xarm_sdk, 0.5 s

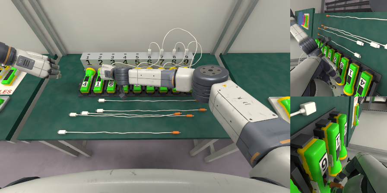R 654 189 74, 80 -1 -59, -1 100 -3, 1, tips 15 35 125, 16 57 127, 7 45 63, -10 43 56, -22 42 51. L 509 376 216, 60 1 -80, 28 93 22, 14, tips 14 -26 124, 15 -67 125, 6 -44 74, -10 -40 66, -21 -39 59. Base. Head 0 55. Camera 122 0 605, 57 0 -82, 0 -100 0
right.set_servo_cartesian([653.7, 189.3, 74.1, -177.2, 53.5, -177.1])
right.set_gripper_position(7)
right.move_thumb(14.5, 35.0, 124.6)
right.move_index(16.2, 56.9, 127.0)
right.move_middle(6.5, 44.8, 62.9)
right.move_ring(-9.9, 43.4, 55.8)
right.move_little(-22.1, 41.5, 50.9)
left.set_servo_cartesian([509.2, 375.9, 216.1, 164.6, 33.7, 154.5])
left.set_gripper_position(121)
left.move_thumb(14.5, -26.4, 124.5)
left.move_index(15.4, -66.7, 125.1)
left.move_middle(6.5, -43.5, 74.4)
left.move_ring(-9.6, -40.1, 66.4)
left.move_little(-21.2, -38.7, 59.1)
base.move(0.0, 0.0, 0.0)
head.move(0.0, 55.1)

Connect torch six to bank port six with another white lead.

right.set_servo_cartesian([657.8, 188.1, 89.2, -177.2, 53.5, -177.2])
right.set_gripper_position(43)
right.move_thumb(15.0, 38.1, 124.6)
right.move_index(15.5, 58.1, 126.8)
right.move_middle(6.5, 43.9, 73.9)
right.move_ring(-9.9, 40.4, 65.8)
right.move_little(-21.1, 39.5, 59.9)
left.set_servo_cartesian([509.6, 375.8, 215.7, 164.7, 33.7, 154.5])
left.set_gripper_position(122)
left.move_thumb(14.6, -26.7, 124.5)
left.move_index(14.8, -66.3, 125.1)
left.move_middle(6.4, -43.6, 73.6)
left.move_ring(-9.6, -40.2, 66.6)
left.move_little(-21.0, -38.8, 59.1)
base.move(0.0, -0.2, 0.0)
